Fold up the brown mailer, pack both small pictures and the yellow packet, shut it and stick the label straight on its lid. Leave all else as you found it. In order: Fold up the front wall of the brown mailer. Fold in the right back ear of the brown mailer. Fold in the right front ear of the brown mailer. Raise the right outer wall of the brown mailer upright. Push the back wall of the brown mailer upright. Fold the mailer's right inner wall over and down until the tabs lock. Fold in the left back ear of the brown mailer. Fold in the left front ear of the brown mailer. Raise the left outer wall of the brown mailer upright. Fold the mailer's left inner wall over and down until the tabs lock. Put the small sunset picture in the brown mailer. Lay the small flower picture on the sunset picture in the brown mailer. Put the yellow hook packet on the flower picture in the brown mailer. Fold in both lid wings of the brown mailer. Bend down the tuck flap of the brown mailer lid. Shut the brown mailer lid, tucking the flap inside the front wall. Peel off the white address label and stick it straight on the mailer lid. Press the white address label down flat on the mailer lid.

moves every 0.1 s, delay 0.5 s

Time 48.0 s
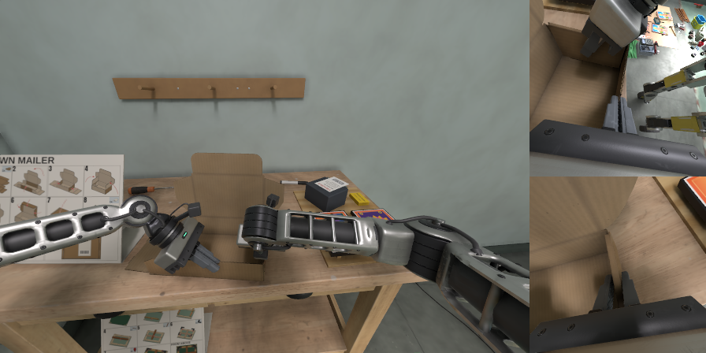C528 R501606343502584554600503491014e571564304 L473603323566575497493502400003e388549273

R503509505500502499508
R503514505
R503520505500502499508
R503524504499502499508
R503523503
R503521503
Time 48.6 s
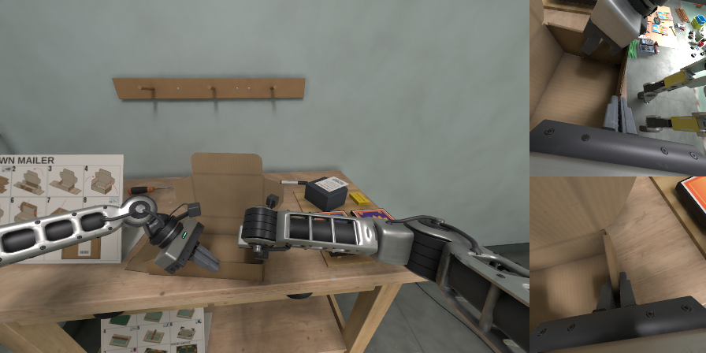C528 R501606343504584554600501492009e570564304 L473603323566575497493502400003e388549273

hold
hold
hold
hold
R503516504
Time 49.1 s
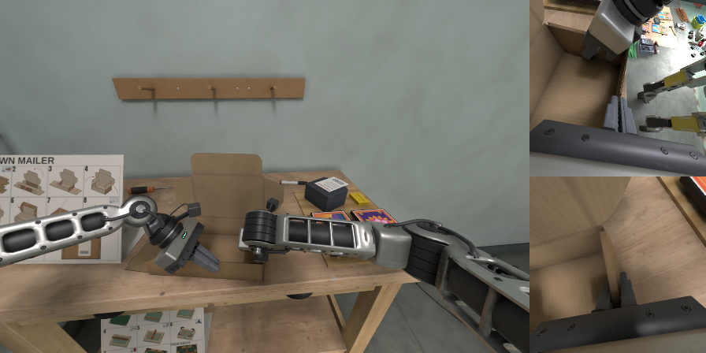C528 R501610343504585552600501491010e570566303 L473603323566575497493502400003e388549273

R503509504
R503503504
R503501505
R503501505
hold
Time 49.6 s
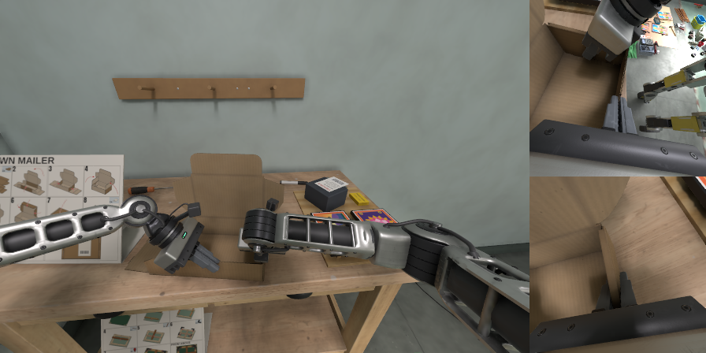C528 R501611343504586551600501491010e570566303 L473603323566575497493502400003e388549273

hold
R503502505503501499490 L501503498498502500521
hold
hold
R502503503502501499500 L500500500
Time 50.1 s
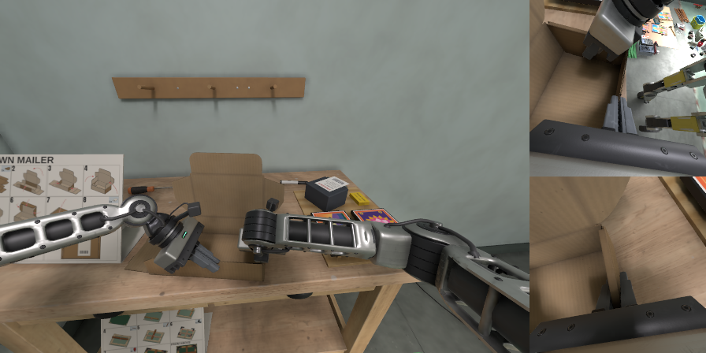C528 R501610343504585552600501491010e570566303 L473603323566575496493502400003e388549273

R506503504502500499500 L492491501
R514503507502497499500 L478475502
R521503510502495499500 L472470504502496500495
R524503511502494499500 L476481506505490500500
R524503511502494499500 L481491508507485499496
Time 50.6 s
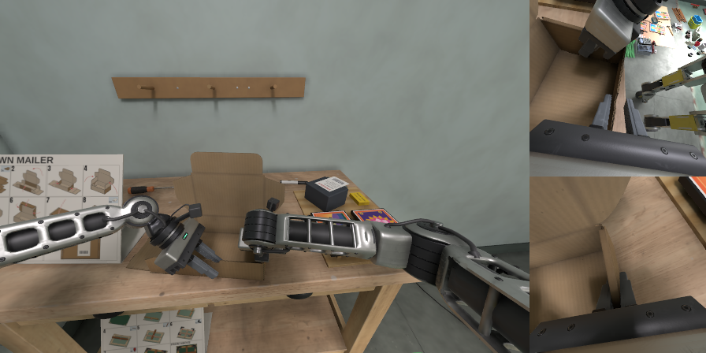C528 R502610343504585553600501491009e570566303 L473603322566575494491500400024e389549273

R524503510502494499500e525493493 L482494509508483499500
R524503510502494499500 L482493509509483499495
R523503510501494499500 L482493508508483499500
R523503510501494499500 L482494508508483499500
R524503511502494499500 L481494510508483499500
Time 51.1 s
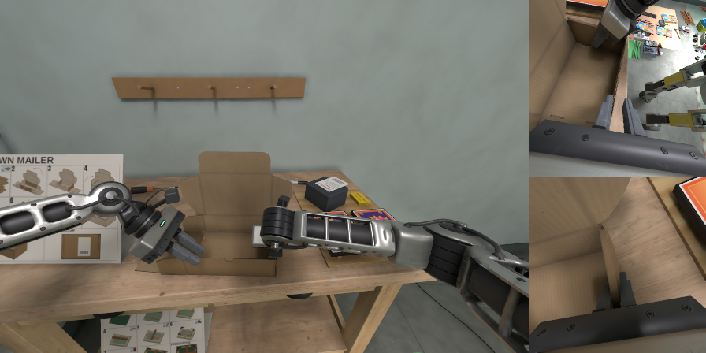C528 R509610346501585553600501497009e578564301 L463594324566575504501505400015e383545266

R519503508502495499500 L481497517506486498491
R511503505 L482504529504491496500e501501503
L484512540501497495500e507506518
L487516546498502494500
L489518547497505494500
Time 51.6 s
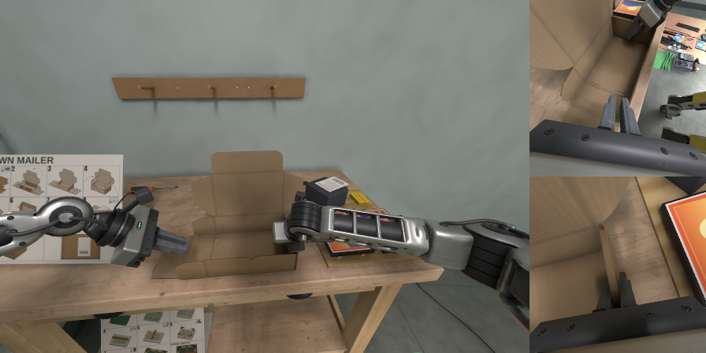C528 R520610350495585553600501508009e590561297 L453590328562570536532519407009e376543253

L489518548497506494500
L499520544498504495500
L515523535
L520520523500500500500
L512510511
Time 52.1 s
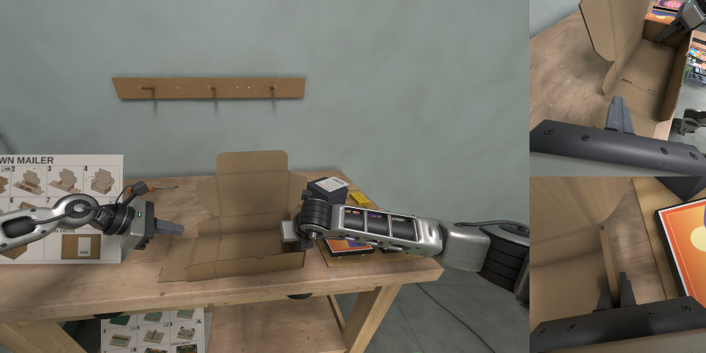C528 R524610352493585553599501511009e594560295 L444594347564564543541518411000e378546257

hold
hold
L499500500500500500500
L500500500
hold
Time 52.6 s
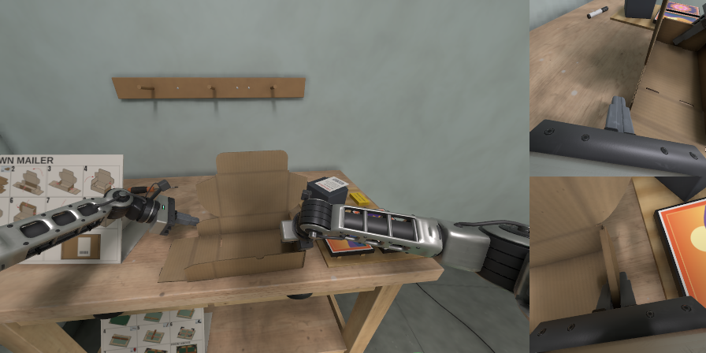C528 R523610352493585553599501511009e594560295 L448604365569561538538514408000e392556275

hold
L511502486500499500500
L521504472
L523503467500499500500
L522501470e488490488
L526500477
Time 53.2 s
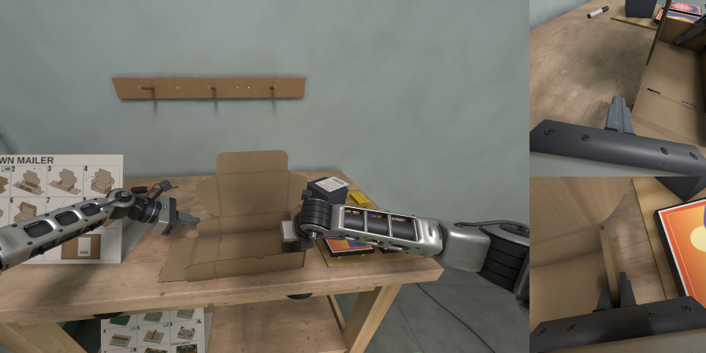C528 R524610352493585553599501511009e594560295 L448604365569561538538514408000e393556275

L530500484
L527500492
L517500497
L491496489
L467492478499501500500
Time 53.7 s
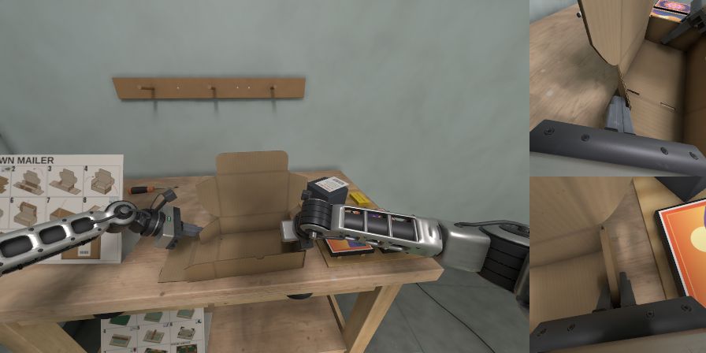C528 R524610352493585553599501512009e594560295 L457605353569561539539514409000e387553269

L455492470496503499500
L458495466492505498500
L467499459491507498500
L478501453491507499500
L492504451
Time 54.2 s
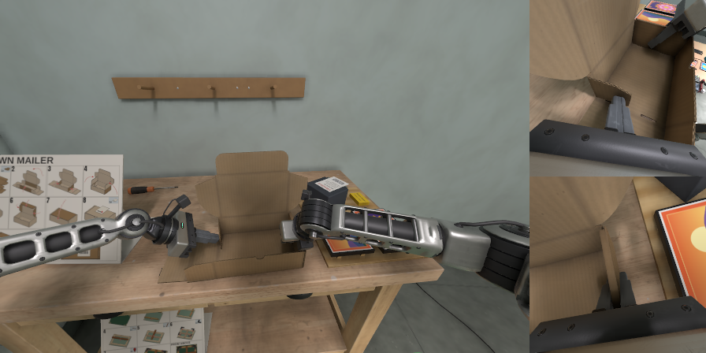C528 R523610352493585553599501512009e594560295 L465605346569561539539514409000e386551269

L505506455497502500500
L521507470
L533506490e502500510
L530505516
L519503536500500500500
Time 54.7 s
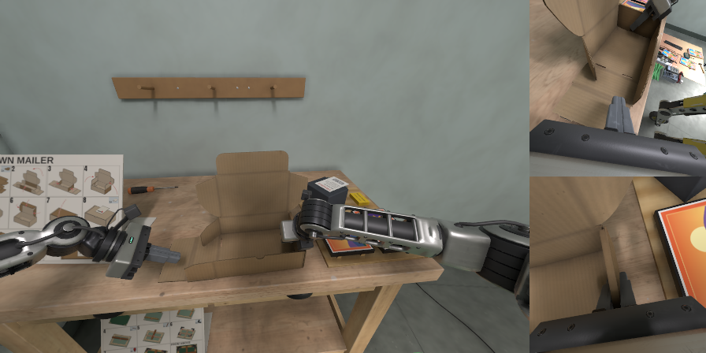C528 R524610352493585553599500512009e594560295 L446602326573564526532502405000e376549250

L513501542
L513499538
L519499531
L523499524
L520499514
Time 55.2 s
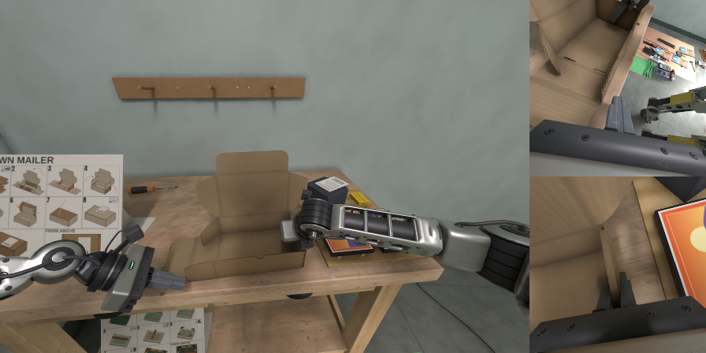C528 R524610352493585553599501512009e594560295 L456605316573564523530500405000e375548248

L510500507
L486499508500504500500
L464498510500509500500
L454498508500512499500
L457500504500511499540
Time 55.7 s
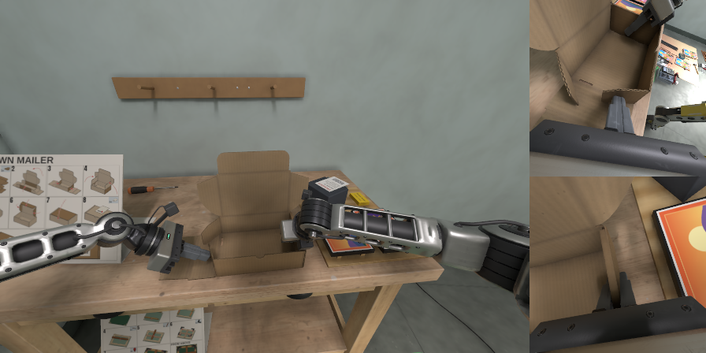C528 R524610352494585553599500510009e594560295 L465605334573564522530500404000e384551265

L474500502500507500540
L491500501500503500540
L500500500500501500532
hold
hold
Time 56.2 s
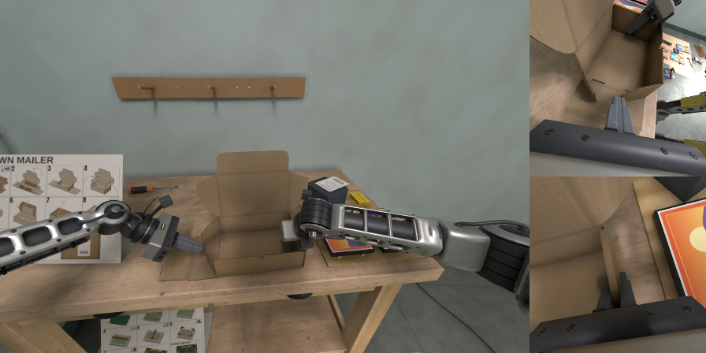C528 R524610352494585553599500511009e594560295 L456604338575564515519500402000e385553266

L503501501
L519503504e506498509
L538504508500500500504
L546502508
L544501507
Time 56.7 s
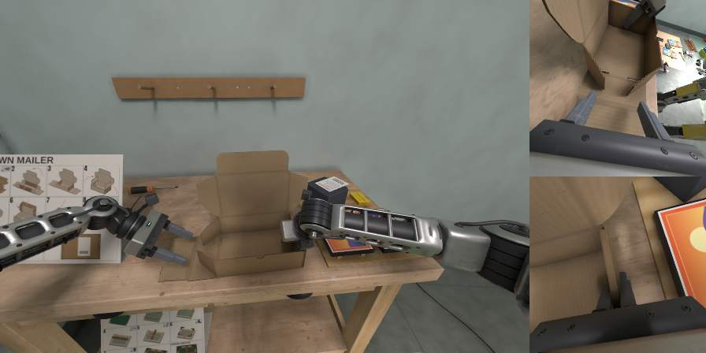C528 R524610352494585553599500511009e594560295 L449604338576564510513500401072e385554266

L541500506
L537500505500500500516
L529500504
L519500503500500500518
L510500501
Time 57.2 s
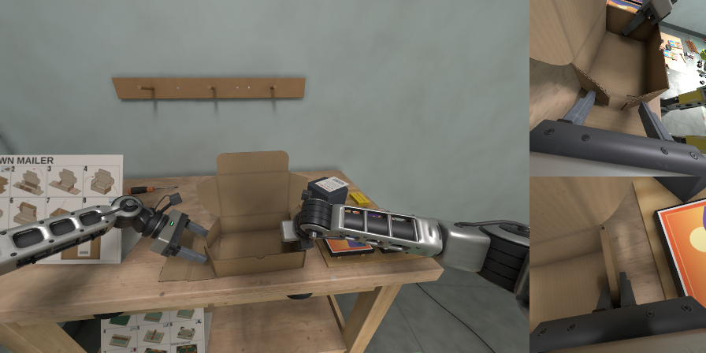C528 R524610352494585553599500511009e594560295 L464606341576564510513500401076e389554272

L500500500
L480501498
L461501496500499500490
L451501494500499500463
L455500494e482495481
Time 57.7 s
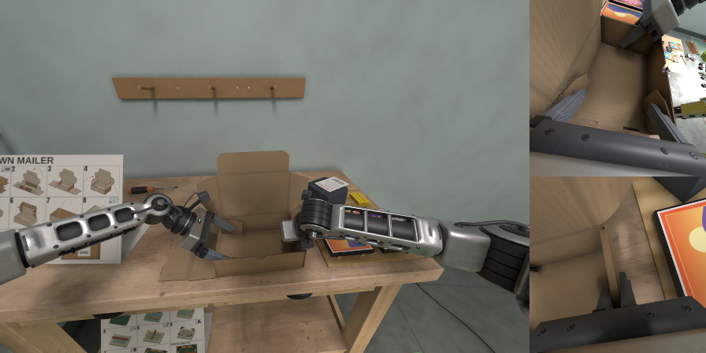C528 R524610352494585553599500511009e594560295 L479605343576564510513500401110e397555279

L472500496
hold
hold
hold
hold
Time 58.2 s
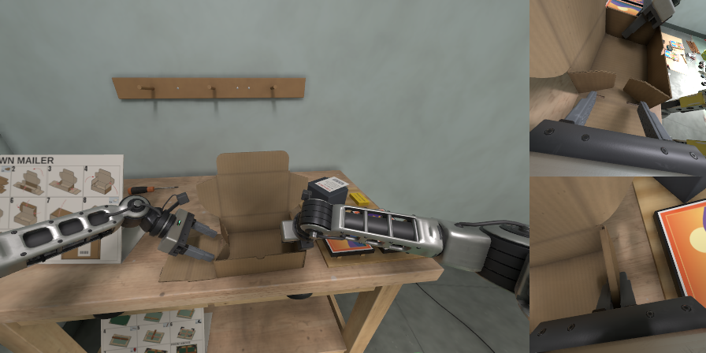C528 R524610352494585553599500512009e594560295 L463606341576564510513500401073e391555274

hold
hold
Le500504499
Le501512497
Le502517496
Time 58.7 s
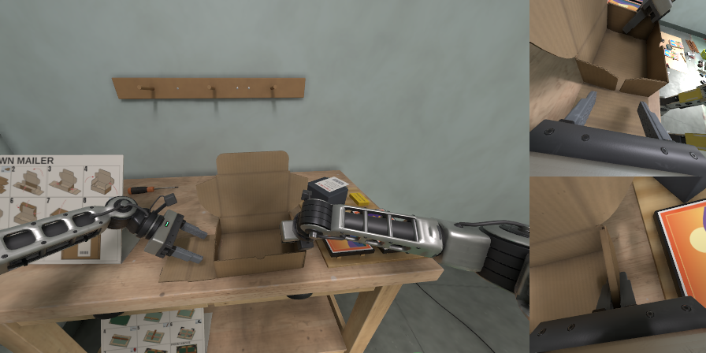C528 R524610352494585553599500512009e594560295 L459606340576564510513500401073e388554271

Le503518496
Le504519496
Le505519497
Le505518496
Le507520496
Le508520497
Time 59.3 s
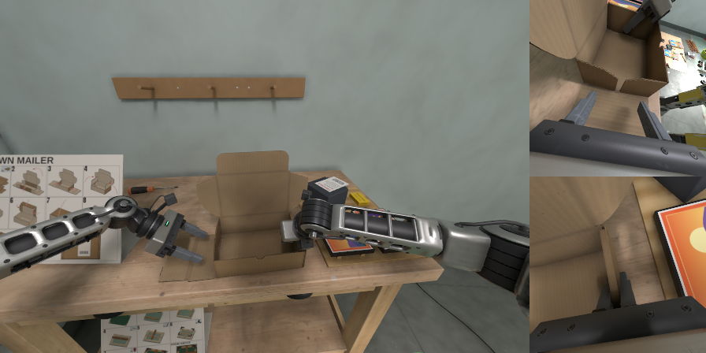C528 R524610352494585553599500512009e594560295 L459605340576564510513500401073e388558270

L500501501e509520497
Le507514498
hold
L500500500
hold
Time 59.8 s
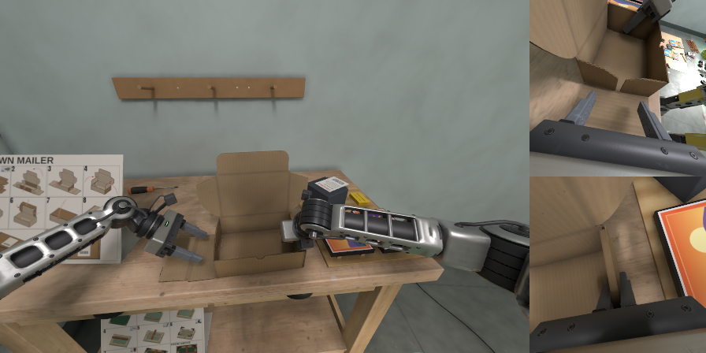C528 R524610352494585553599500512009e594560295 L459605340576564510513500401073e391568267

hold
L498498489501497498464
L496496478501493496460
L494496472501490496460
L495496473501490496466
L497499473501491496500
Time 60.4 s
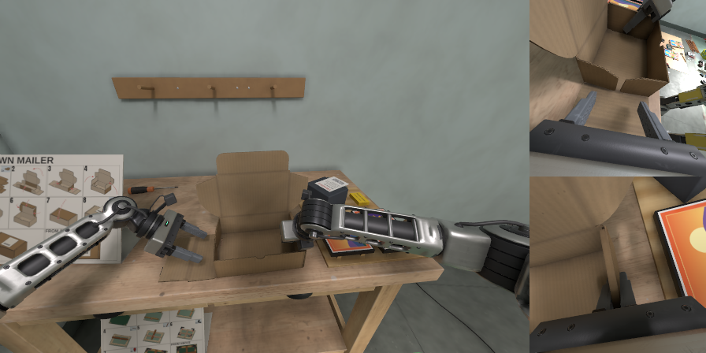C528 R524610352494585553599500512009e594560295 L459605340576564510513500401073e394574267

L498503473501491496500
L499505473501491496500
R501503502501500501500 L499505475501491496500
R502504502500500507500 L501508480501491496500
R503504502500501514500 L503512486502490496500
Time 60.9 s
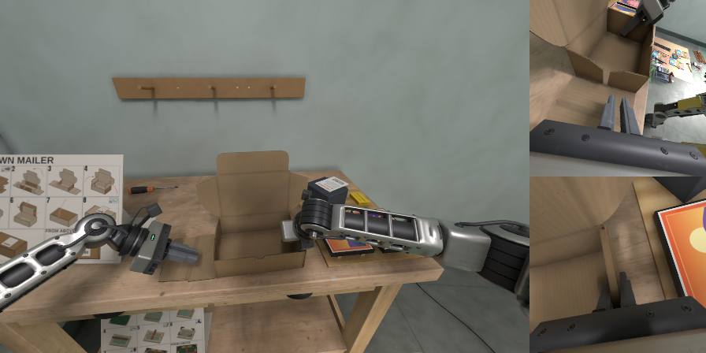C528 R524610352493584553599500512009e594560295 L457604330577560521526501403000e385573253

R503503502500501517500 L504513489502490496500
R503503502500500516500 L504512492502490496500
R502503501500500510500 L501508507
R501503501501500504500 L498503524500498499500
L497500534
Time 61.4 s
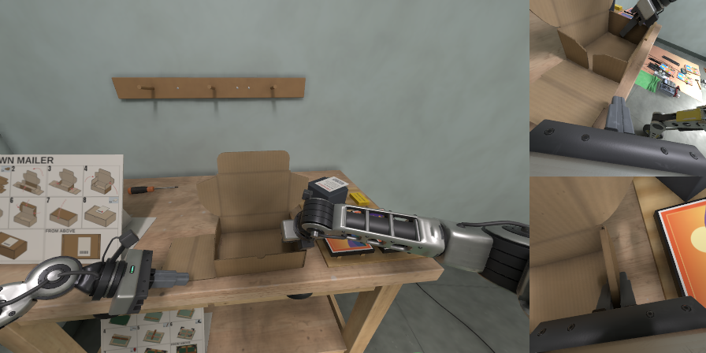C528 R524610352490585552599504512009e595560294 L456606316577553536542500409000e377567236

R500503501501500499500 L497498531500499501500
R494504502502498494500 L496490519498495504500
R487504502503496488500 L495482507495489506500
R484503502505495485500 L495479500495485506500
R485503502505495486500 L496479499496484505500
